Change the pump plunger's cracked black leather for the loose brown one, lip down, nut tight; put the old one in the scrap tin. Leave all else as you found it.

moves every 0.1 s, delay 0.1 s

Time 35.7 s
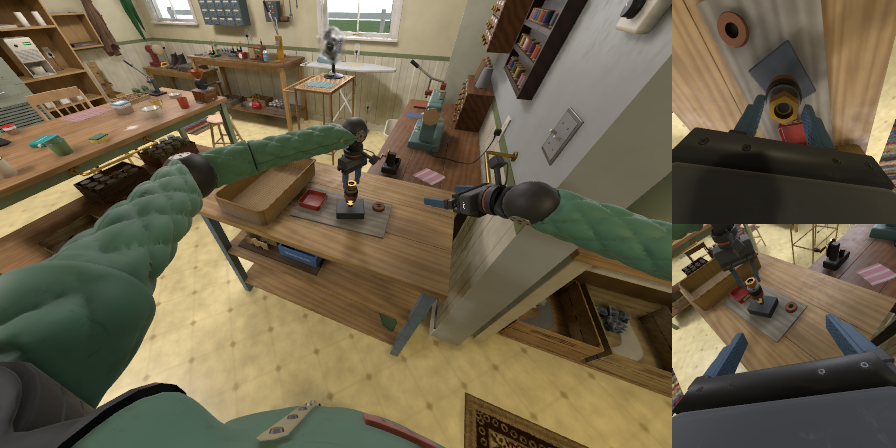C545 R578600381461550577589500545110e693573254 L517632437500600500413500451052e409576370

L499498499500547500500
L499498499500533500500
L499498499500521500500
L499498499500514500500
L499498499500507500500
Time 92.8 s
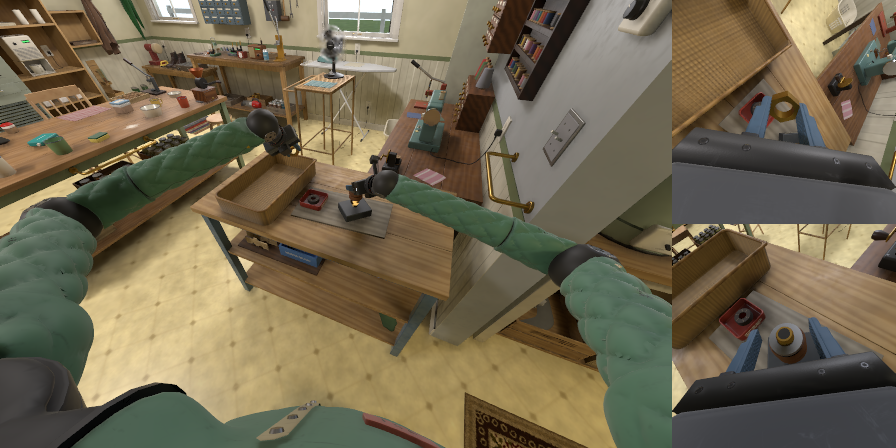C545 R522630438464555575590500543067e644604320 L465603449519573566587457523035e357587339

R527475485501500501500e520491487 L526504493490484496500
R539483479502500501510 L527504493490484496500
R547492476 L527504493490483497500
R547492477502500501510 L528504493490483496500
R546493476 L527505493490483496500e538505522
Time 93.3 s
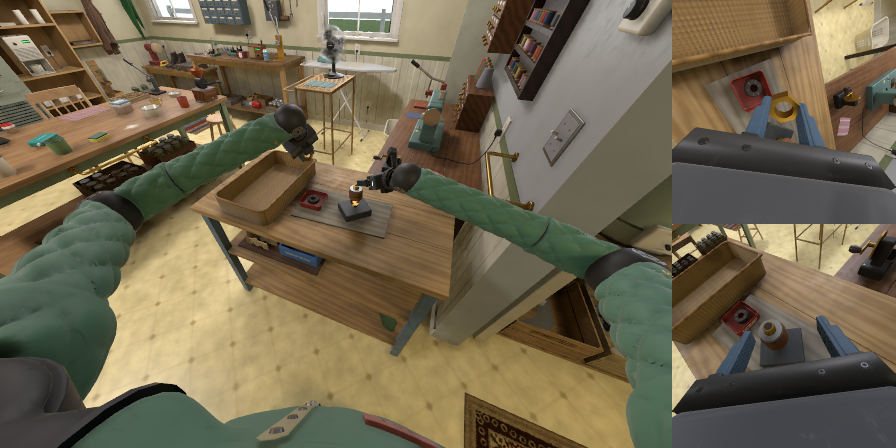C545 R539621430464554576590500543096e659599307 L478606447506583556572458555035e373590350

R545493476502500501509 L525505493491483496500
R544492477 L525504493491483496500
R540493479501499501505 L525506493490484496500
R532494483501499501500 L526506493490484496500
R523496487501500500500 L526506493490484496500
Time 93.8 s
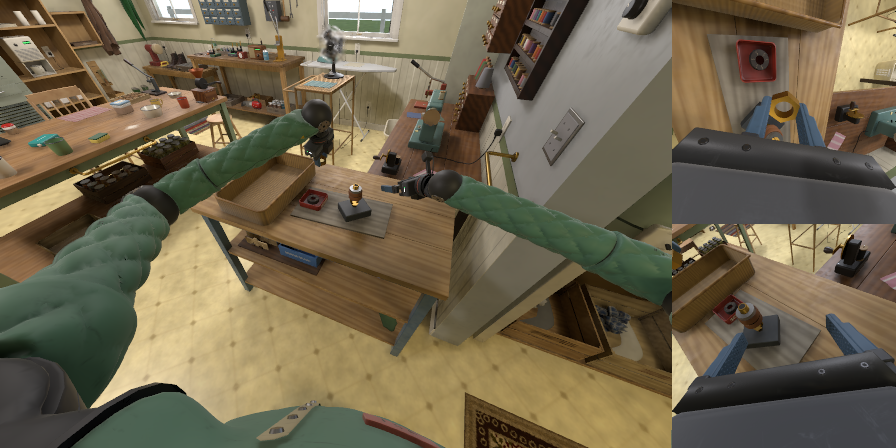C545 R561617419462551578590500543110e675592289 L491609444498591541549465580035e389593358

R511497493 L525506493490484496500
L525506493490484496500
L524506493491484496500e534504510
L525506493491483496500e530495511
L525506493491483496500e529495510
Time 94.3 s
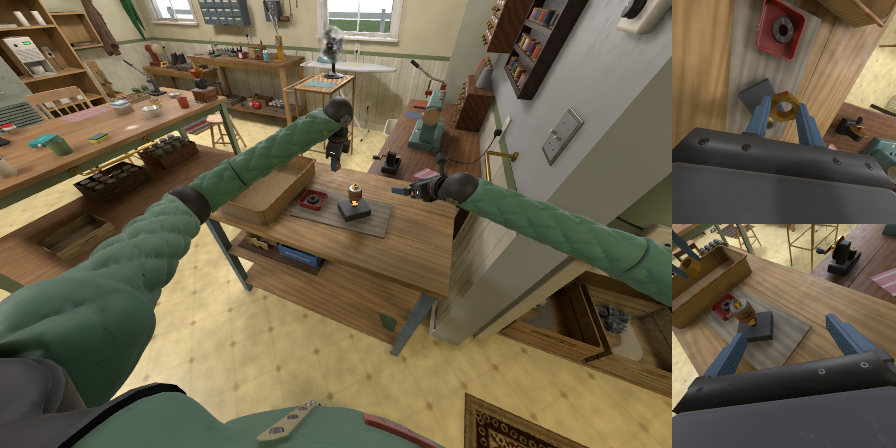C545 R565617416463550578590500543110e676591286 L504613441496597524522478595035e405595363

R499498498 L526506492490483495500
L525507493490484495500
L525507493491485495500
L521507494492487496500
L516504495494489497500
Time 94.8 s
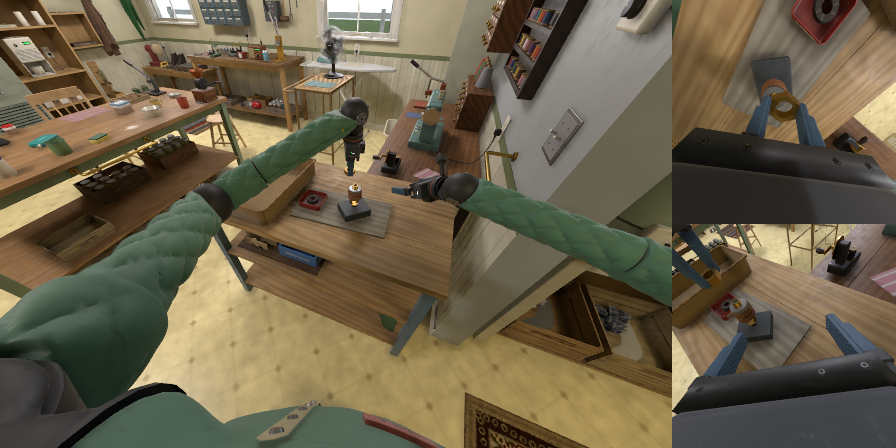C545 R565617416463550578590500543110e676591286 L518618437499600506492494599035e419599365

L509502496496493498500
L506500497498496499500
hold
L500498499
hold
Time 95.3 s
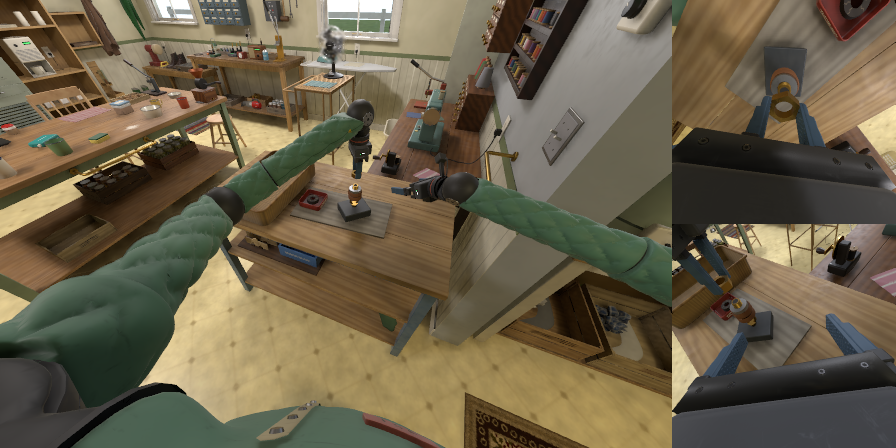C545 R565617416463550578590500543110e676591286 L522619436501600500482500598035e422600366

hold
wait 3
R497499499 L497498499
hold
hold
hold
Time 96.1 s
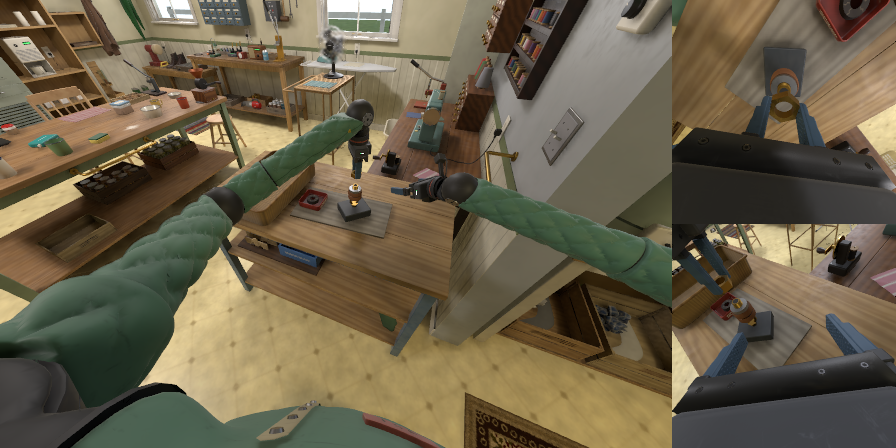C545 R564617416463550578590500543110e676591286 L521619436501600500483500598035e422600366

L498507499
L498515499
L497520499
L498518499
L498515499
L499511499
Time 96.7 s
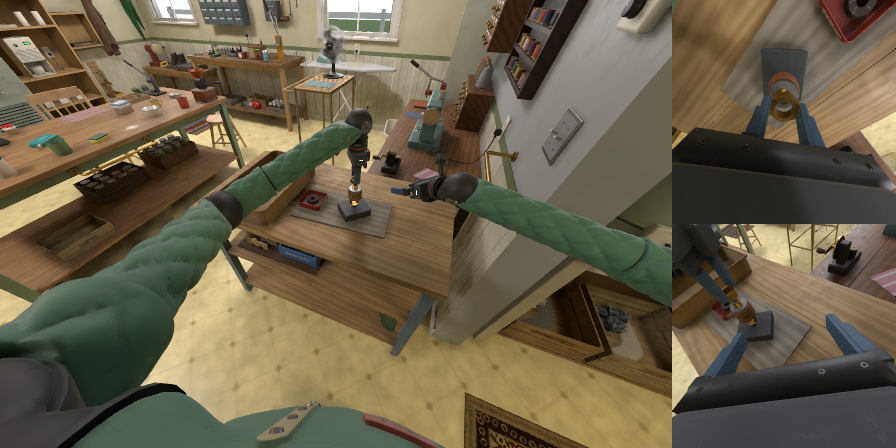C545 R564617416463550578590500543110e676591286 L521628437501600500483500598035e421604364

L499509499
L499508499
L498505499500499500500
L498502500500503500500
L497501499500522500500
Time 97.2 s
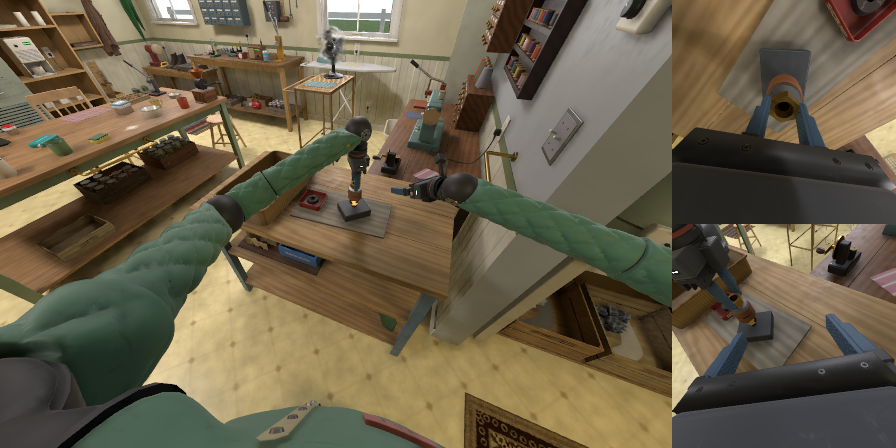C545 R564617417463550578590500543110e676591287 L521631437501600500482500598035e420605363

L497501499500542500500
L497501499500554500500
L497501499500556500500
L497501499500558500500
L497501499500556500500
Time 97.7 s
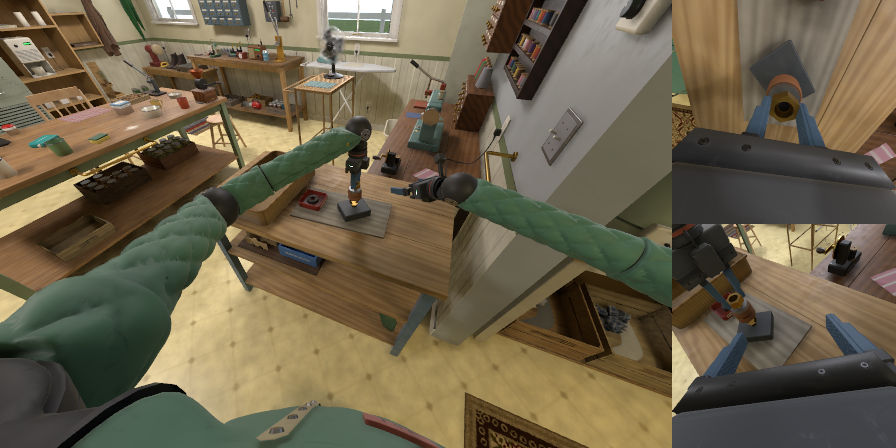C545 R564617417463550578590500543110e676591287 L521631437501600499557500582035e417597366

L497501499500557500500
L497501499500557500500
L497501499500557500500e504490504
L497501499500556500500
L497501499500557500500
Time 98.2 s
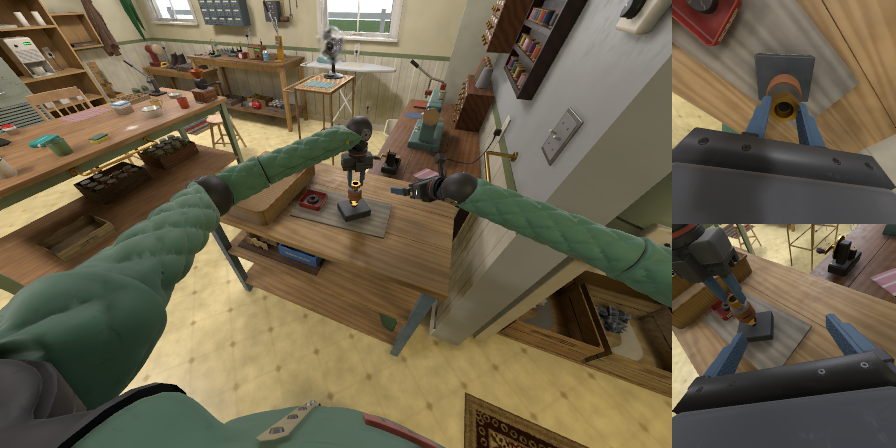C545 R564617417463550578590500543110e676591287 L521632437500600499600500496035e415590368

L497501499500557500500
L497501499500557500500
L496501499500557500500
L496501500500556500500
L496501500500556500500
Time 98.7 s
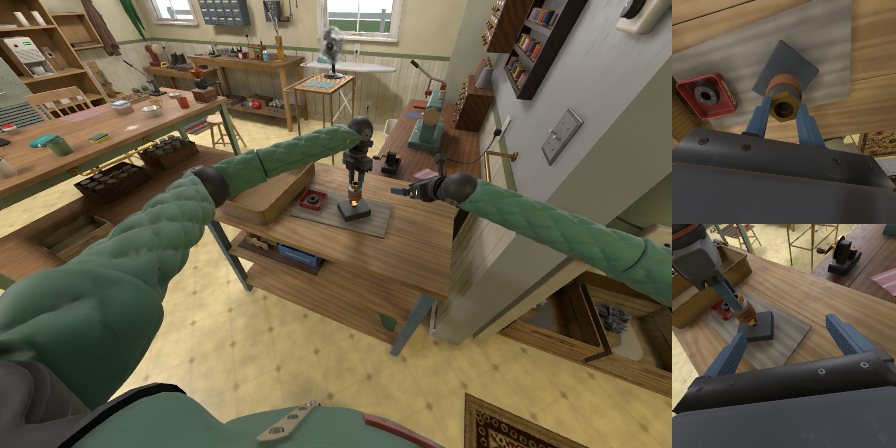C545 R564617417463550578590500543110e676591287 L521632437499600499551500414035e414584369

R498498499 L497501500500557500500
L497501500500557500500
L497501500500557500500e505496502
L497501500500556500500
L497501500500556500500
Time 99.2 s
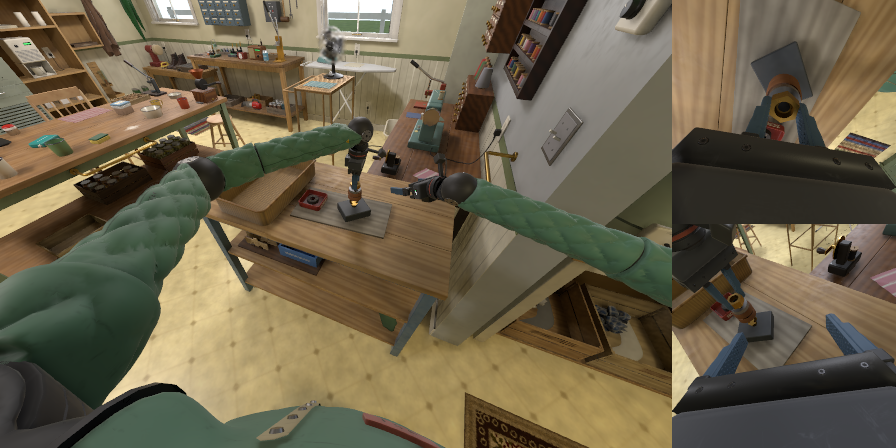C545 R564617417463550578590500543110e676591287 L521632437499600501455500411035e413579371

L497501500500557500500
L497501500500557500500
L497501500500557500500
L497501500500556500500
L497501500500557500500
